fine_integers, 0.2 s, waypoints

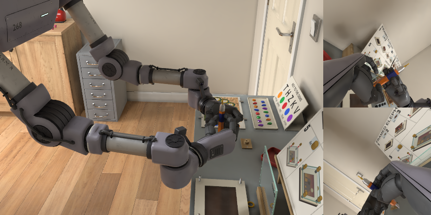R 618 28 226, -12 99 8, 99 11 6, 8, tips 15 34 124, 21 58 124, 5 57 124, -12 43 56, -28 40 51. L 617 51 190, 2 -100 1, -100 -2 0, 15, tips 16 -25 108, 23 -67 109, 5 -43 74, -11 -40 66, -27 -38 59. Base. Camera 703 -782 712, -27 83 -49, 96 29 -3
61784,2774,22640,-10356,-12410,-12022,832,1481,3426,12402,2144,5817,12448,500,5698,12449,-1176,4280,5601,-2772,4006,5091,61682,5053,18997,12152,-11979,12248,1491,1570,-2537,10796,2276,-6739,10931,500,-4318,7391,-1131,-4014,6578,-2704,-3756,5915,0,0,0

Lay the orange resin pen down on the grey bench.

61788,2777,22648,-10355,-12410,-12025,0,1970,7074,10520,2045,4328,11856,500,3768,11357,-1157,4204,5560,-2742,3973,5124,61690,4956,19043,12271,-11985,12269,1467,1575,-2522,10797,2269,-6759,10900,500,-4319,7401,-1142,-4013,6587,-2735,-3748,5835,-8,-1,0
